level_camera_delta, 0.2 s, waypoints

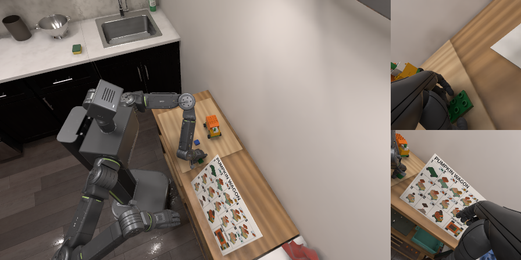R -104 917 168, 0 100 0, 94 0 33, 81, tips 13 -10 103, 18 89 104, 3 90 105, -11 90 102, -24 88 86. L 56 1237 584, 3 100 2, -86 3 -51, 27, tips 13 -12 91, 13 -66 91, 5 -37 62, -9 -34 55, -18 -33 50. Base. Camera 2068, 2 83 55, 100 -2 0

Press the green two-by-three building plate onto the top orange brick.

R500500500t500500500 L500508500500500500501t500500500i500500500m500500501r500500500l500500501 B500500500
